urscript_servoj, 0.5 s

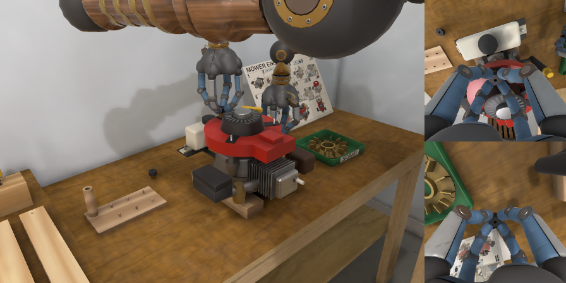R joints 36 88 -119 82 91 -60 16, 747 -247 819, 0 0 -100, 87 50 0, 20, tips 0 -20 177, 20 0 177, 0 19 178, -20 -1 177. L joints 22 88 -98 90 88 -82 -164, 710 11 982, -1 0 -100, 62 -78 0, 19, tips 0 20 177, 19 0 177, 0 -19 177, -20 0 177. Torso joints 371. Base. Camera -173 508 1373, 79 -41 -45, -48 -88 -4
servoj([0.6344, 1.5281, -2.0850, 1.4340, 1.5930, -1.0521, 0.2832]) # right
rq_move(229) # right
set_thumb([0.000, -0.020, 0.177]) # right
set_index([0.020, 0.000, 0.177]) # right
set_middle([0.000, 0.019, 0.178]) # right
set_ring([-0.020, -0.001, 0.177]) # right
servoj([0.3919, 1.5302, -1.7024, 1.5623, 1.5312, -1.4378, -2.8630]) # left
rq_move(230) # left
set_thumb([0.000, 0.020, 0.177]) # left
set_index([0.019, 0.000, 0.177]) # left
set_middle([0.000, -0.019, 0.177]) # left
set_ring([-0.020, 0.000, 0.177]) # left
set_torso([0.371])
set_base([0.000, 0.000, 0.0000])

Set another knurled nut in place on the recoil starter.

servoj([0.6364, 1.5333, -2.0827, 1.4397, 1.5948, -1.0548, 0.2852]) # right
rq_move(249) # right
set_thumb([0.001, 0.002, 0.163]) # right
set_index([-0.014, 0.004, 0.152]) # right
set_middle([-0.002, -0.016, 0.152]) # right
set_ring([0.009, -0.004, 0.158]) # right
servoj([0.3942, 1.5542, -1.6996, 1.5679, 1.5544, -1.4397, -2.4981]) # left
rq_move(224) # left
set_thumb([0.000, 0.021, 0.176]) # left
set_index([0.022, 0.000, 0.177]) # left
set_middle([0.000, -0.021, 0.177]) # left
set_ring([-0.021, 0.000, 0.177]) # left
set_torso([0.367])
set_base([0.000, 0.000, 0.0002])
